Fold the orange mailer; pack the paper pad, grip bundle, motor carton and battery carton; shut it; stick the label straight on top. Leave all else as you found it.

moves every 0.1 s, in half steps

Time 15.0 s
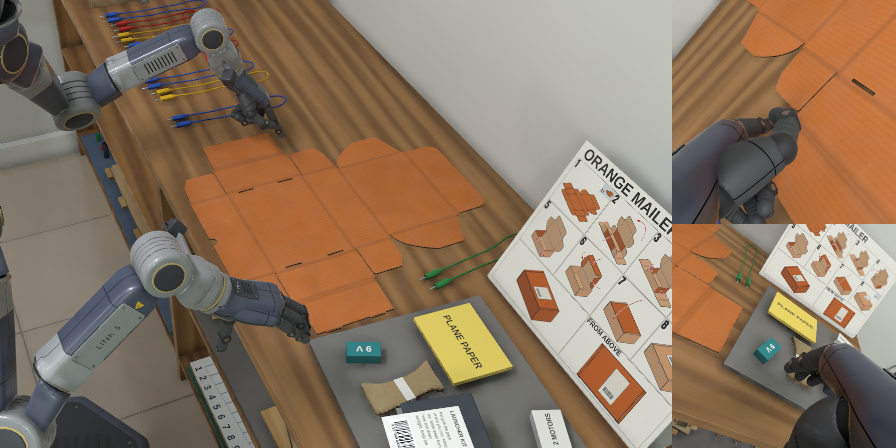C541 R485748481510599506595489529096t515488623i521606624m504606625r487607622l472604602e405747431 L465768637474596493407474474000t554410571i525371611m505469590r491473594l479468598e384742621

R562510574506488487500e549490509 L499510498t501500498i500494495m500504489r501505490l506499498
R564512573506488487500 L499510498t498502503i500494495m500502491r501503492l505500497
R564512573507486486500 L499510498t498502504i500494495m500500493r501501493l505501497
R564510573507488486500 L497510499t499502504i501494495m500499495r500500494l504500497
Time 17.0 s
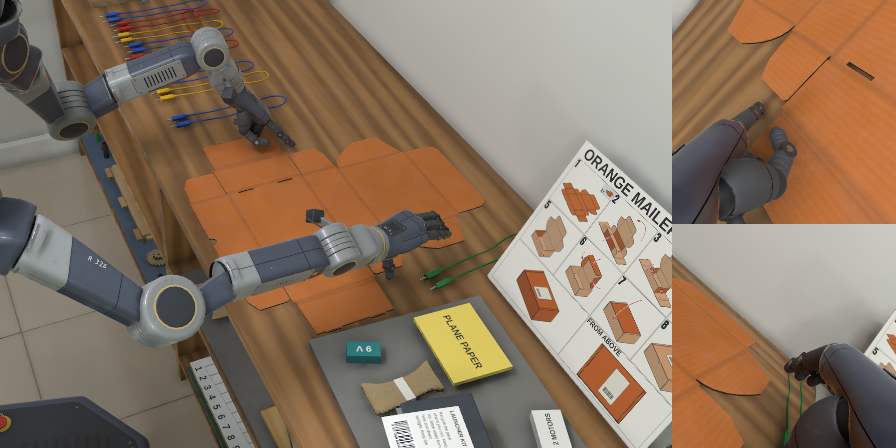C541 R546769550538587532566450557096t515488623i521606624m504606625r487607622l472604602e450727470 L465778637475597493407474474000t540417586i527354594m505460564r491466561l484472578e382745618

R496520498 L498504497500500500500t498500500i501496494r499497497l502500495
R496510498 Li502496494r500497498l501500495
Li502496494r500498499l501500495
Li501499499l500500495
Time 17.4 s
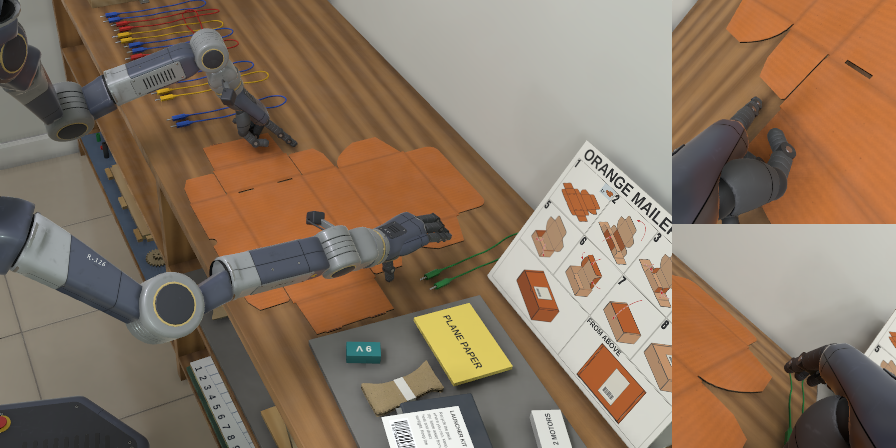C541 R547769550538587532566451556096t515487623i521606624m504606625r487607622l472604602e450727471 L465778637475597493407474474000t538417586i528350588m505460564r490462559l483472573e382746618

Li499503505l500500496
Li499505507l500499496
Li498505507l501499496
Rt499501500 Li498506507l501499496
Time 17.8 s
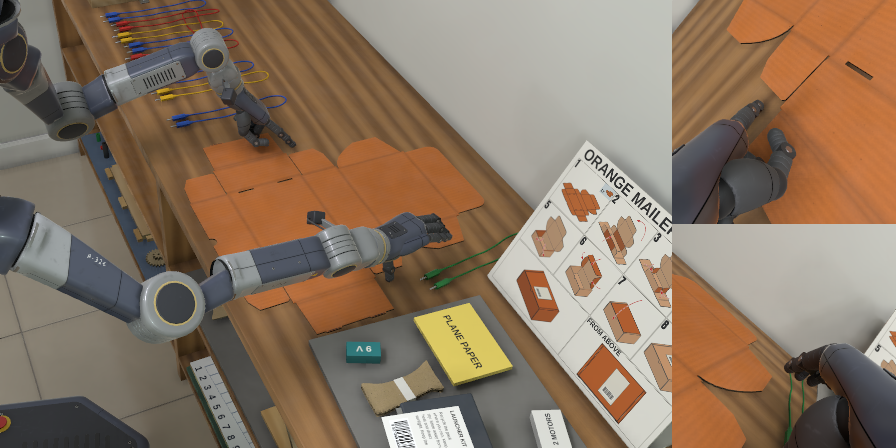C541 R547769550538587531566451557096t516487623i521606624m504606625r487607622l472604602e450727471 L465778637475597493407474474000t538417586i527353593m505460564r490462559l483471568e382746618

Li498507508l500498496
Rt499502501 Li498508509
L499502498i498510510l500498497
Li499510510l500498496
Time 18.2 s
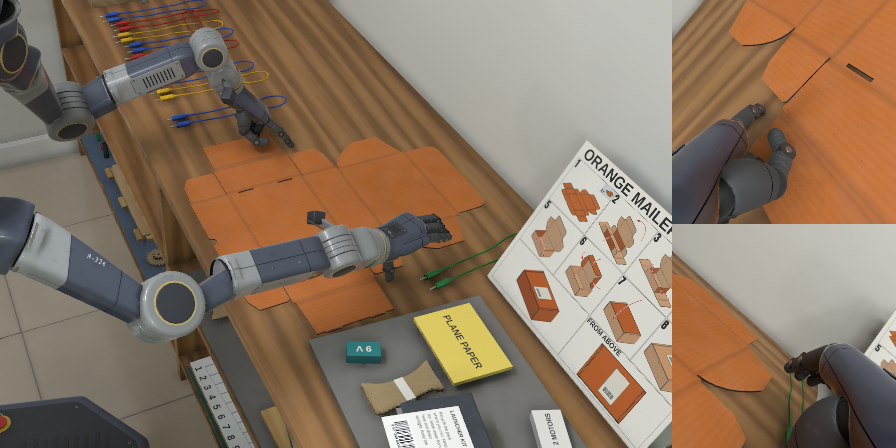C541 R547769550537587531566451557096t516487623i521606624m504606625r487607622l472604602e450727471 L465778637476597494407475474000t538417586i526357598m505460564r490462559l482469564e382746618

R486508493 L488504493i500510509
R467510486 L469504485i501507507l500498497
R450510478t499500500 L454504477i502504505l500498497
R443508475t500494498 L449504473i503501502l500498497e467520478
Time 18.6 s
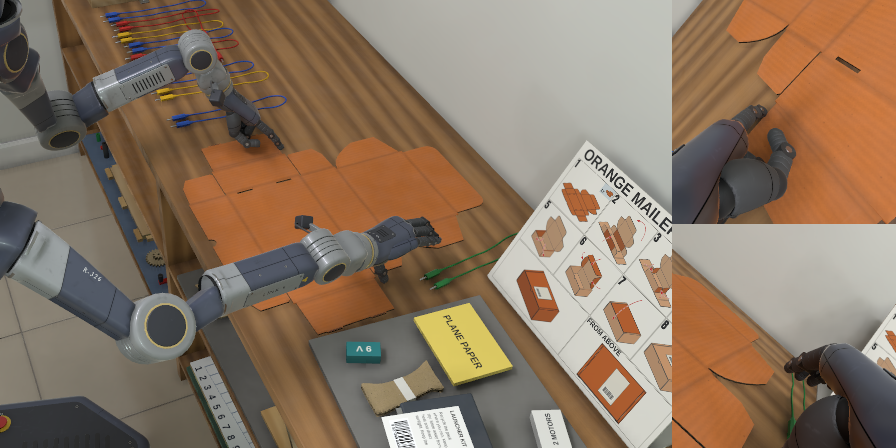C541 R541769547538587532566450557094t513497625i521606624m504606625r487607622l472604602e447731465 L459777634477597494406476474000t538417586i526358599m505460564r490462559l481467560e378749614

R443506475t501491498e461540458 L447504473i503500501l500498497e468518476
R446506475t502488497e460536464 L447504473i503500499l500498497e471520469
R448506474t503487497e457538470 L448504474i501500499l500497497e473520465
R449508473t503487496e455536474 L449502473i499498496l499497498e474518464
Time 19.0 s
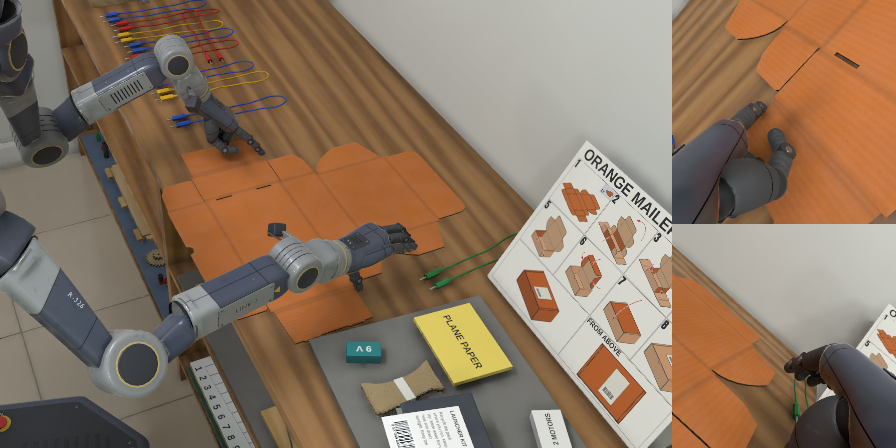C541 R530769542539586532566450556096t513493624i521606624m504606625r487607622l472604602e438740457 L448778629476597493407475474000t538417586i529355595m505460564r490462559l480464556e370754607

R449508473501500502500t503488496e454534477 L450500475i497501500l499497498
R449508476t503488496e452532481 L450500475499500503500i495503503
R449508476t503488496e451530484 L452500476i495506507
R449508473t503489496e450528485 L452500474i496504506
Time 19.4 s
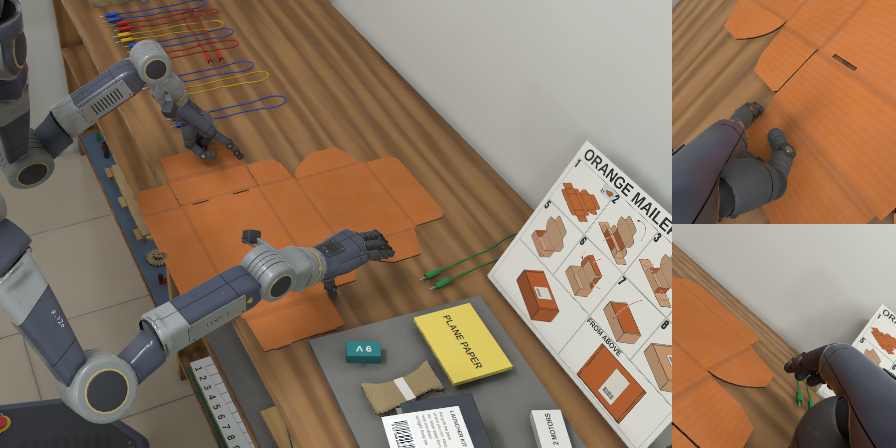C541 R520769537538586532566450556096t516487623i521606624m504606625r487607622l472604602e428746453 L438778624476597493407475474000t538417586i524356595m505460564r490462559l479462555e365758596

R449508473t504490496 L452500474i499504506
R449510476t502492496 L452500476i504505506
R459508481t501494497 L459502481i508506507
R476508489t500495498 L478502488i510506506
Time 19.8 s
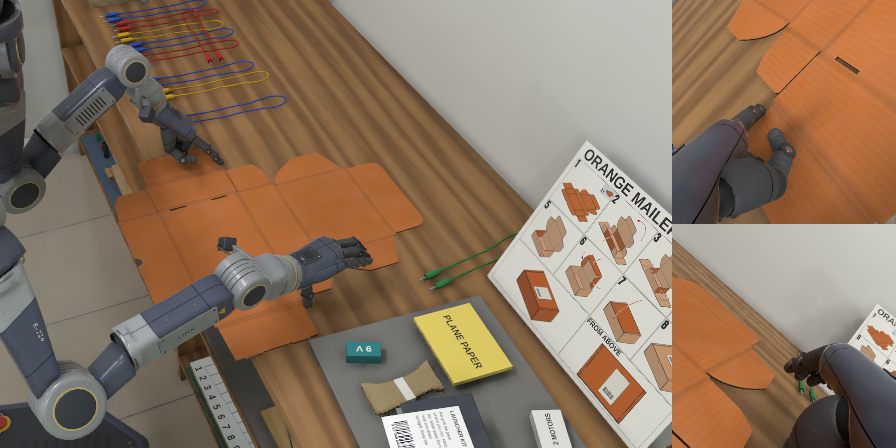C541 R511769533538587532566450556096t517484621i521606624m504606625r487607622l472604602e418752451 L429777620477597493407476474000t538417586i527357598m505460564r490462559l479462555e364760581

Rt500497499 Li509505505
Rt500497499 Li506504503
Rt500497499 Li501502501
R501498497t500498499 L501494497i495499499
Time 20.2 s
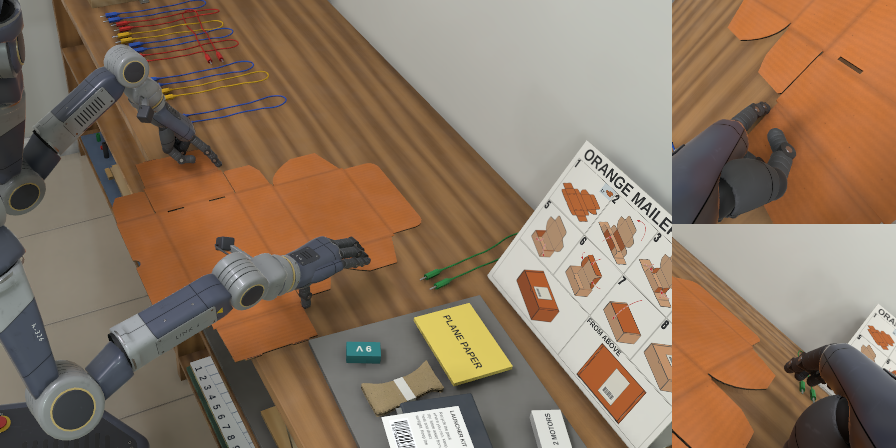C541 R510769533538587532566451557096t515484622i521606624m504606625r487607622l472604602e417752451 L429777620476597493407475473000t538417586i532358598m505460564r490462559l479462555e364761580

R502480499t500499500 L503476498i490499498
R504458500 L506458501i488498497
R503450501t500504502 L505450504i497499499
R502458499 L504460502i503499500
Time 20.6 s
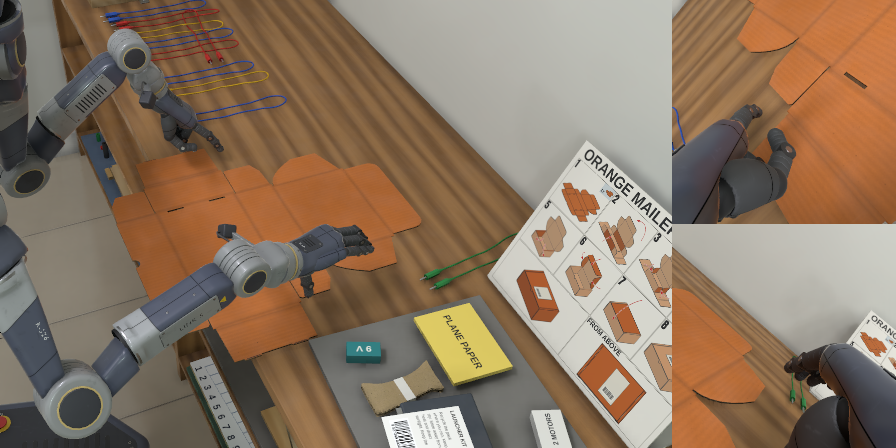C541 R511761533538587532566450556096t515485622i521606624m504606625r487607622l472604602e419751451 L430769620475597493407474474000t538417586i522356596m505460564r490462559l479462555e364759591

R502478499t500504501 L502480499
R499494498 Li503500501
hold
L498500501
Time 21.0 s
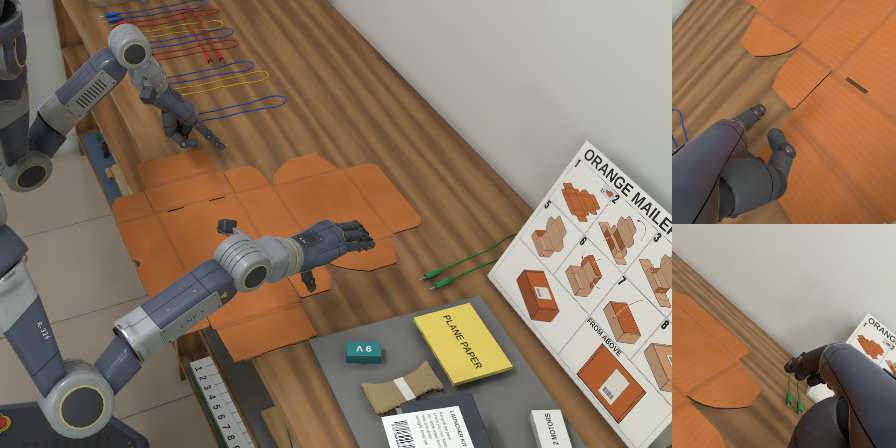C541 R512760533538587532566450556096t516488623i521606624m504606625r487607622l472604602e420750450 L431767620475597493407474474000t538417586i526356597m505460564r490462559l479462555e364758594

Li500500499
Li500499498
L497502502
Li501496495
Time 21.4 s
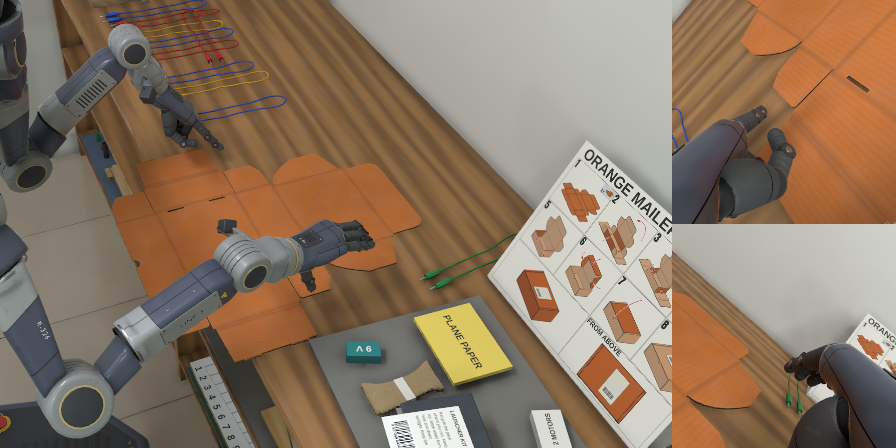C541 R512760533538587532566450556096t516488623i521606624m504606625r487607622l472604602e420750450 L430768620475597493407474474000t538417586i526358599m505460564r490462559l479462555e364758594

hold
Li501497496
Li500500499
Li500501502
